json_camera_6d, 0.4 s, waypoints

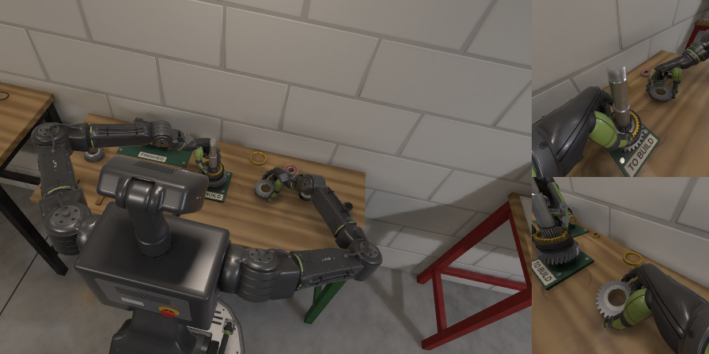R 2 41 1336, -60 54 59, -19 -82 54, 53, tips 14 -1 125, 15 89 126, 6 45 63, -10 42 56, -22 41 51. L -185 -43 1264, 31 78 55, -59 61 -53, 30, tips 15 -15 124, 15 -76 126, 6 -44 74, -10 -40 65, -22 -39 58. Base. Camera 1895, 12 -59 -80
{"right": {"position": [0.002, 0.041, 1.336], "rotation": [-0.773, -0.213, -0.597, -0.194, -0.817, 0.543], "gripper": 0.053, "thumb": [0.014, -0.001, 0.125], "index": [0.015, 0.089, 0.126], "middle": [0.006, 0.045, 0.063], "ring": [-0.010, 0.042, 0.056], "little": [-0.022, 0.041, 0.051]}, "left": {"position": [-0.185, -0.043, 1.264], "rotation": [0.746, 0.155, -0.648, -0.587, 0.612, -0.530], "gripper": 0.030, "thumb": [0.015, -0.015, 0.124], "index": [0.015, -0.076, 0.126], "middle": [0.006, -0.044, 0.074], "ring": [-0.010, -0.040, 0.065], "little": [-0.022, -0.039, 0.058]}, "base": [0.000, 0.000, 0.000]}

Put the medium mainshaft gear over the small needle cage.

{"right": {"position": [0.004, 0.030, 1.321], "rotation": [-0.774, -0.214, -0.596, -0.194, -0.816, 0.545], "gripper": 0.038, "thumb": [0.017, 0.040, 0.122], "index": [0.018, 0.050, 0.120], "middle": [0.006, 0.045, 0.063], "ring": [-0.011, 0.042, 0.056], "little": [-0.021, 0.041, 0.052]}, "left": {"position": [-0.197, -0.058, 1.262], "rotation": [0.746, 0.155, -0.648, -0.587, 0.613, -0.529], "gripper": 0.029, "thumb": [0.015, -0.017, 0.124], "index": [0.015, -0.076, 0.126], "middle": [0.006, -0.044, 0.074], "ring": [-0.010, -0.040, 0.065], "little": [-0.021, -0.039, 0.060]}, "base": [0.000, 0.000, 0.000]}
